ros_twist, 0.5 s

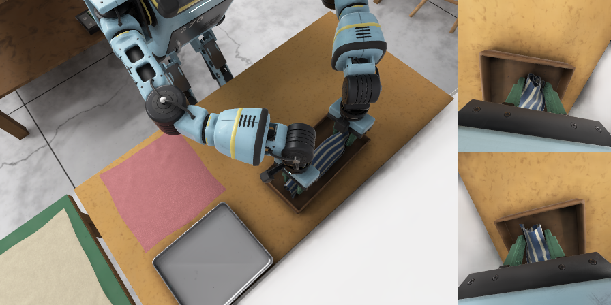R 701 -144 29, 18 -1 -98, -98 -2 -18, 40. L 691 74 25, 16 1 -99, 99 2 16, 40. Base. Camera 783 -406 796, -33 22 -92, 63 77 -4

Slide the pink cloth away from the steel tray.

right_twist: {linear: {x: -0.002, y: -0.001, z: 0.013}, angular: {x: 0.00, y: 0.00, z: 0.00}}
right_gripper: {position: 0.040}
left_twist: {linear: {x: -0.002, y: 0.000, z: 0.015}, angular: {x: 0.00, y: 0.00, z: 0.00}}
left_gripper: {position: 0.040}
cmd_vel: {linear: {x: 0.000, y: 0.000}, angular: {z: 0.000}}
